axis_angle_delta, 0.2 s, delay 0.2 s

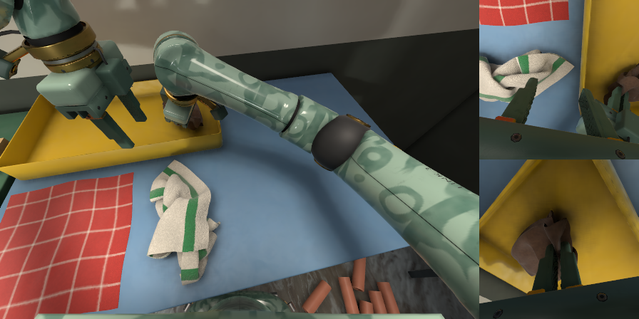R 586 143 859, 39 23 -89, -90 27 -33, 6. L 445 191 961, -1 -9 -100, 100 -5 0, 55. Base. Camera 211 0 1203, 57 0 -82, 0 -100 0

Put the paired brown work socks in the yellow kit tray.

right position: -2.5 -0.1 -2.5; rotation: -0.67 0.73 -0.14 5.9; gripper: 3.2
left position: 0.0 0.0 0.0
base: 0.0 0.0 0.0
